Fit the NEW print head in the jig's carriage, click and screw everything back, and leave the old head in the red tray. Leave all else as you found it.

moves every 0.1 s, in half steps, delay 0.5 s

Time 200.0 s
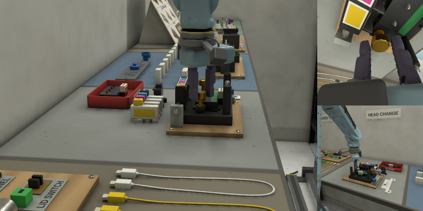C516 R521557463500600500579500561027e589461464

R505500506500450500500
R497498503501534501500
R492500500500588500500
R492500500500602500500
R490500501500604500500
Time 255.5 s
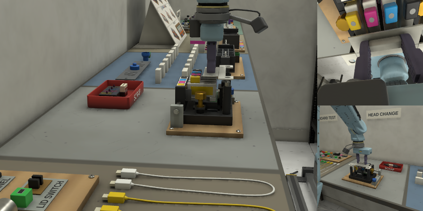C516 R529547475500600500514500599039e601457475

R500508500
R500510500
R500510500
R500508500
R500506500
R500504500
hold
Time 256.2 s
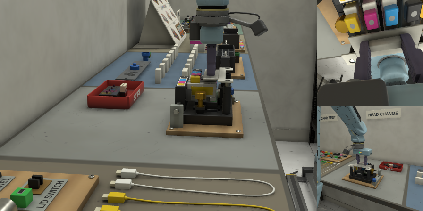C516 R529548475500600500514500599039e600458475

hold
R500502500499500501511
hold
hold
R499500499500500500500
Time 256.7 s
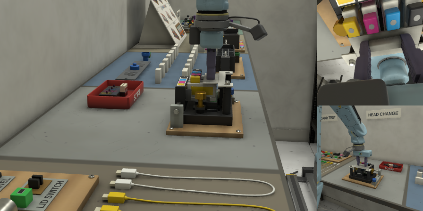C516 R529550475500600500514500599039e599458475

R500494497
R500472497
R501458499500496500500
R507464507500484500500
R512480519500466500500
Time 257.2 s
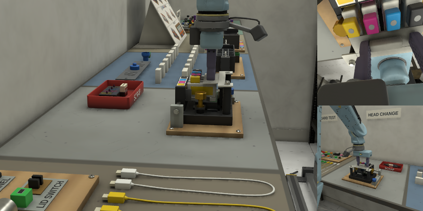C516 R529550475500600500514501599050e599458475

R521494535500444500500
R527502545500428500477
R531506550500420500500
R531506550500418500500
R530506548500420500500
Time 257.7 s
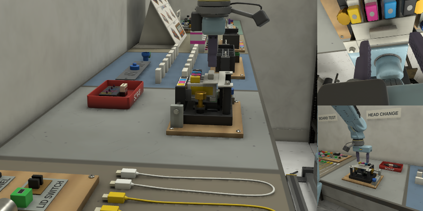C516 R530543476500600500501500600050e604457475

R531508550501420501500
R531508550501420501500
R529520547500422500500
R526542544500426500500
R520558534501446499500
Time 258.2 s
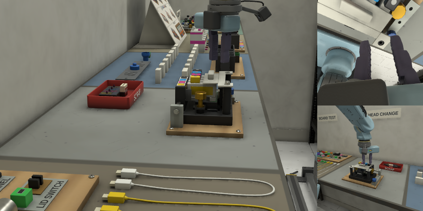C516 R537544488500600499440501580027e609456476

R510560518500472500500
R505546506500490500500
R501520501
hold
hold
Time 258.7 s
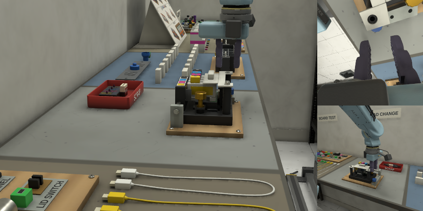C516 R545551501500600500402500522027e611456478

hold
R499518499
R499536499
R497532500
R497514500
R499504501
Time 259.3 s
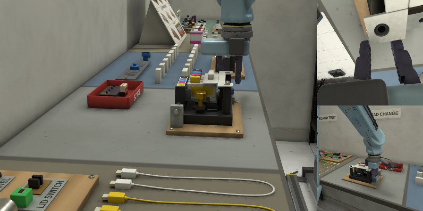C516 R546559502500600500401500514027e605457480

hold
hold
R500500500500500500473
R497500500
hold
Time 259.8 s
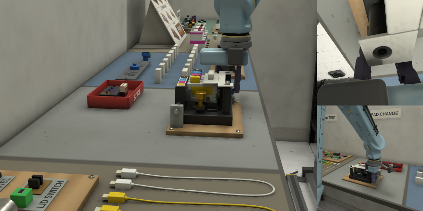C516 R545564502500600500401500514027e601458481

hold
hold
hold
hold
hold
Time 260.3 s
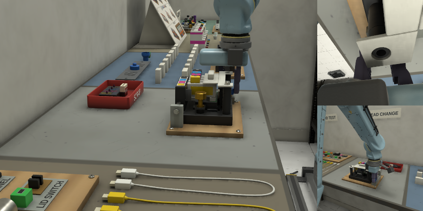C516 R545564502500600500401500514021e601458481

R500480500
R500458500
R500428500
R499410499500498500500
R498422489500494500500
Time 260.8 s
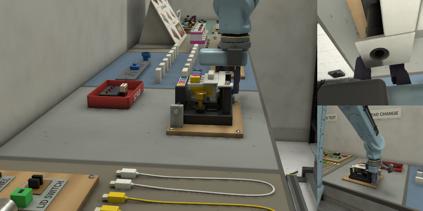C516 R545564502501600500401501514020e601458481

R494450478500488500500
R486482464500482500500
R485500454500476500500
R490506468500484500500
hold
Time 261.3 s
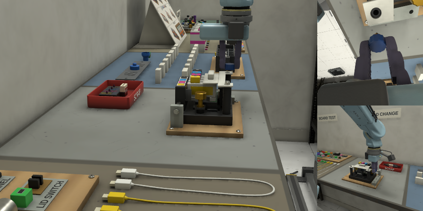C516 R545548502500600500401500513020e610456478

hold
R500500500
hold
R500504500
R500506500
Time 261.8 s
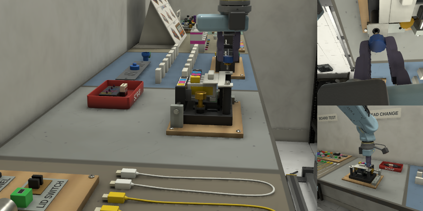C516 R542544493500600500400500498020e613456476

R500508500
R500510500
R500510500
R500510500
R500508500
R500508500
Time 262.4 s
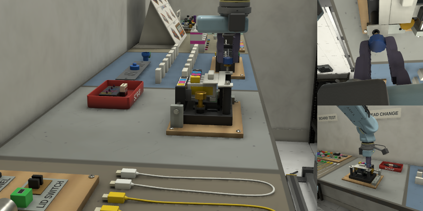C516 R542545493500600500400500499020e612456476

hold
hold
R499502496500538500500
R499500493500578500500
R498500491500592500500
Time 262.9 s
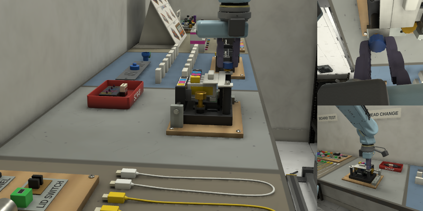C516 R542548493500600500400500499020e611456477

R498500491500594500500
R495500491500596500500
R493500493500596500500
R492500494499596501500
R492500494499596501500
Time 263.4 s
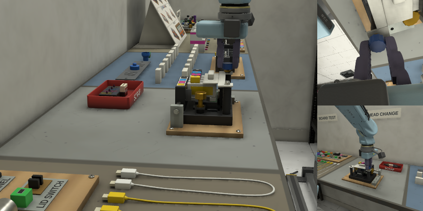C516 R542548493500600500406500535020e611456477

R492500497500598500500
R490500498500598500500
R490500501500598500500
R490500501500598500500
R491500502500600500500
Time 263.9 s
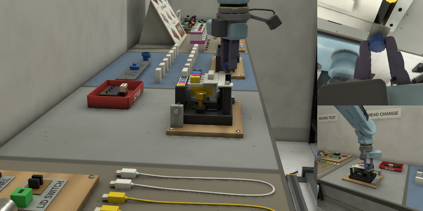C516 R541548491500600500469500595020e611456476

R491500505499598501500
R493500507499598501500
R493500507500600500500
R495500507500602500500
R497500508499604501500
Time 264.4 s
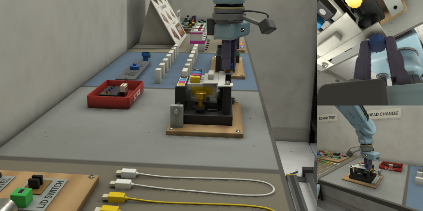C516 R539548490500600500557500582020e608456477

R498500510499602501500
R500500508499602501500
R502500509500602500500
R504500507500602500500
R505500506500604500500
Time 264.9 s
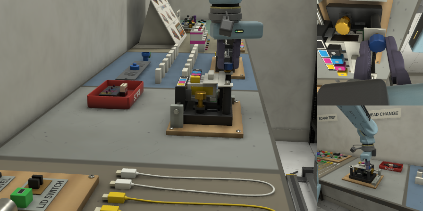C516 R537548492500600500600500502020e607456477

R505500506500600500500
R507500505500600500500
R507500502500594500510
R501500501500532500507
R494500503500454500500
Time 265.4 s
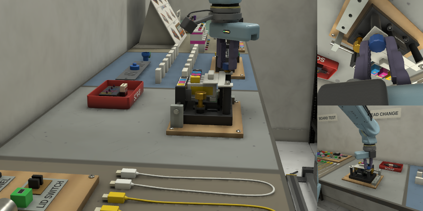C516 R538548494500600500559500419020e606456477

R490500501500412500500
R490500498500400500500
R492500494500396500500
R493500490500398500500
R495502488500398500500
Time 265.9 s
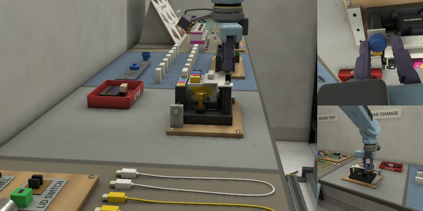C516 R539548496500600500504500400027e607456477

R496500490500398500500
R498500489500398500500
R502500487500398500500
R503500489500398500500
R505500490500398500500
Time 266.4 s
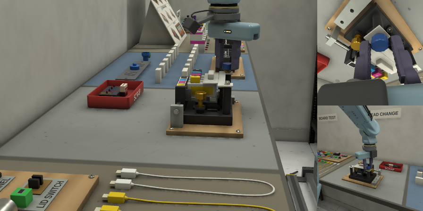C516 R537548494500600500583501444027e606457477

R508500490500400500500
R509500492500398500500
R509500495500400500500
R510500496501402501500
R511500498501404501500
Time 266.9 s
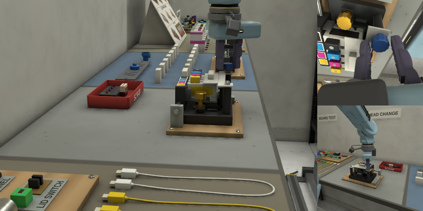C516 R537548491499600500593501536027e606456477

R511500501501402499500
R511500503501404499500
R511500503500402500500
R510500505500404500500
R507500507500406500500
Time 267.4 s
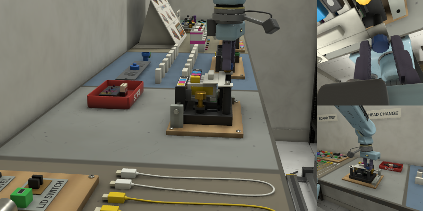C516 R539548489499600499525501597027e609456477

R507500510500406500500
R505500512500406500500
R504500510500406500500
R502500511500406500500
R499500511500408500500
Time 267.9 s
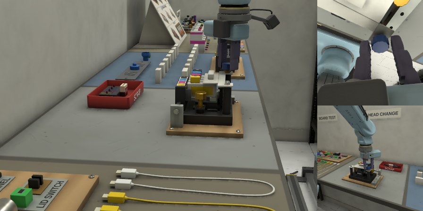C516 R542548490500600500439500580027e611456476

R495500510499408501500
R494500508499404501500
R493500507500412500500
R493500504500446500500
R497500503500482500500
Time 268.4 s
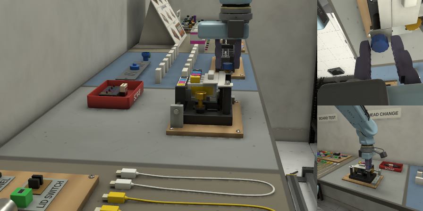C516 R543548493500600500400500504027e611456476

hold
hold
R502500496500542500487
R503500492500582500500
R502500490500596500500
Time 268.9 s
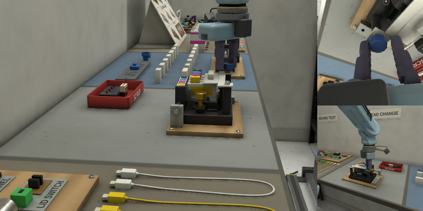C516 R541548495500600500420500440027e610456477

R502500490500598500500
R501500489500596500500
R499500490500596500500
R496500490500596500490
R495500491500596500500
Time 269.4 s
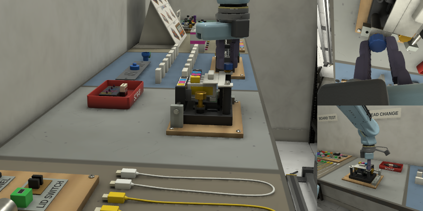C516 R542548494500600500401500484020e610456477

R492500491500596500500
R492500491500598500500
R490500492500598500500
R490500495500598500500
R489500497500598500500
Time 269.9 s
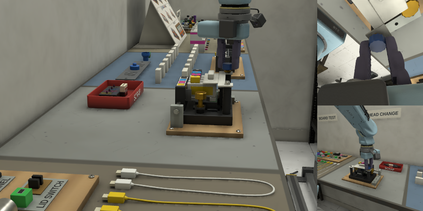C516 R542548492500600500420500560020e611456476

R489500499500598500500
R487500501500598500500
R489500502500598500500
R490500504500600500500
R490500507500602500500
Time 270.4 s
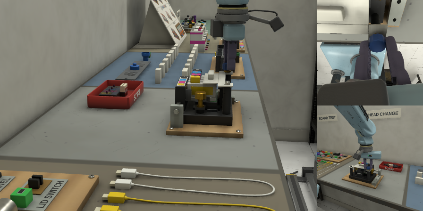C516 R541548490500600500499500600020e610456476

R491500508500602500500
R494500508500602500500
R495500510500602500500
R497500511500604500500
R499500511500602500500
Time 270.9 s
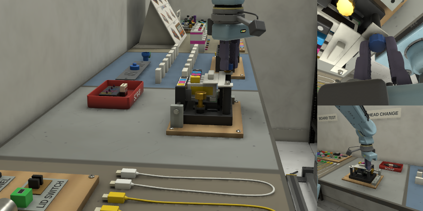C516 R538548491500600500580500560020e608456477

R501500510500602500500
R504500510500602500500
R505500509500602500500
R507500507500602500500
R508500506500600500500
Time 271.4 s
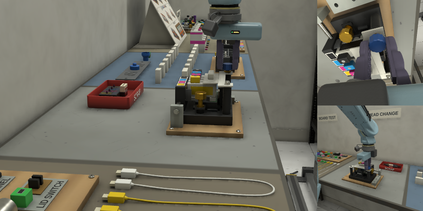C516 R537548493500600500595500469020e606456477

R508500503500598500500
R506500503500554500510
R497500503500476500507
R491500502500422500500
R490500498500402500500
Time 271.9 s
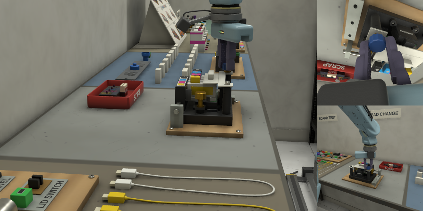C516 R538548495500600500521500402020e607456477

R492500494500398500500
R492500491500396500500
R493500490500398500500
R496500490500400500500
R498500489500398500500
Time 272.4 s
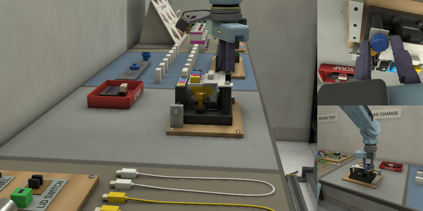C516 R538548496500600500533500406027e606456477

R501500489500398500500
R502500487500398500500
R505500488500398500500
R508500490500398500500
R509500492500398500500
